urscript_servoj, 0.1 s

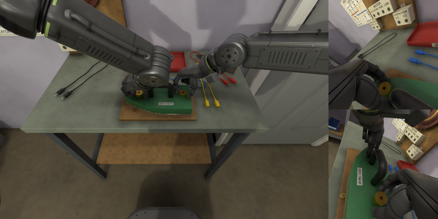R joints 108 43 -114 107 106 -38 6, 497 -67 71, -14 10 -99, 59 81 0, 32, tips 12 17 104, 20 61 106, 5 62 106, -8 34 55, -18 33 50. L joints 126 10 -131 110 88 -78 156, 496 84 70, 16 -8 -98, -47 -88 0, 31, tips 12 -17 105, 20 -61 105, 5 -61 105, -8 -34 55, -18 -32 50. Torso joints 590. Base. Head 0 52. Camera 129 -1 453, 61 0 -79, 0 -100 0
servoj([1.8832, 0.7510, -1.9874, 1.8676, 1.8414, -0.6585, 0.1044]) # right
rq_move(155) # right
set_thumb([0.012, 0.017, 0.104]) # right
set_index([0.020, 0.061, 0.106]) # right
set_middle([0.005, 0.062, 0.106]) # right
set_ring([-0.008, 0.034, 0.055]) # right
set_little([-0.018, 0.033, 0.050]) # right
servoj([2.2001, 0.1753, -2.2881, 1.9266, 1.5406, -1.3562, 2.7253]) # left
rq_move(156) # left
set_thumb([0.012, -0.017, 0.105]) # left
set_index([0.020, -0.061, 0.105]) # left
set_middle([0.005, -0.061, 0.105]) # left
set_ring([-0.008, -0.034, 0.055]) # left
set_little([-0.018, -0.032, 0.050]) # left
set_torso([0.590])
set_base([0.000, 0.000, 0.0000])
set_head([-0.0007, 0.9087])

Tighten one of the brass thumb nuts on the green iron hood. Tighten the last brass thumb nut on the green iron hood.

servoj([1.8836, 0.7514, -1.9883, 1.8687, 1.8403, -0.6581, 0.1060]) # right
rq_move(187) # right
set_thumb([0.012, 0.022, 0.104]) # right
set_index([0.020, 0.055, 0.106]) # right
set_middle([0.006, 0.056, 0.106]) # right
set_little([-0.018, 0.033, 0.049]) # right
servoj([2.2019, 0.1779, -2.2881, 1.9291, 1.5390, -1.3550, 2.7206]) # left
rq_move(188) # left
set_thumb([0.012, -0.023, 0.105]) # left
set_index([0.020, -0.056, 0.105]) # left
set_middle([0.005, -0.056, 0.105]) # left
set_ring([-0.009, -0.034, 0.054]) # left
set_base([0.000, 0.000, 0.0005])
set_head([-0.0035, 0.9067])
